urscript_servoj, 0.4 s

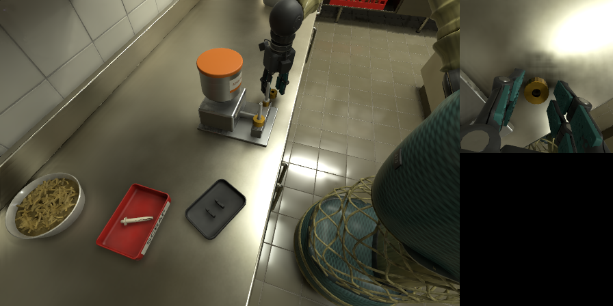R joints 137 42 48 123 115 68 -69, 596 -161 33, 0 0 -100, -74 -68 0, 44. Torso joints 456. Camera 483 461 536, 24 -51 -83, -92 -39 -2
servoj([2.3879, 0.7316, 0.8350, 2.1538, 2.0109, 1.1808, -1.2009])
rq_move(154)
set_torso([0.456])

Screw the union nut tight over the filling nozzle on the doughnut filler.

servoj([2.3765, 0.7301, 0.8271, 2.1609, 1.9938, 1.1646, -1.1907])
